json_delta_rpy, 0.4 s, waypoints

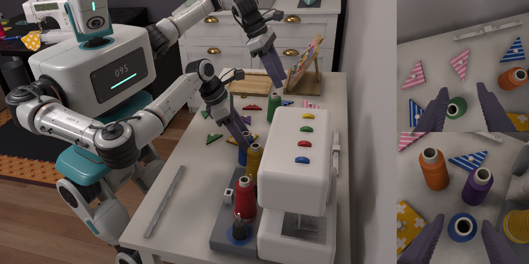R 470 135 86, 37 24 -90, 54 -84 0, 62. L 469 362 181, 41 9 -91, 21 -98 0, 46. Base. Camera 900 -585 703, -53 63 -56, 80 59 -11

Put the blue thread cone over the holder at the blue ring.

{"right": {"position": {"x": -0.5, "y": 0.2, "z": -2.8}, "rotation": {"roll": 0.1, "pitch": 0.1, "yaw": -0.6}, "grip": 0.30}, "left": {"position": {"x": -0.2, "y": -0.1, "z": 0.1}}, "base": {"forward": -0.1, "left": 0.0, "turn_left": 0.0}}
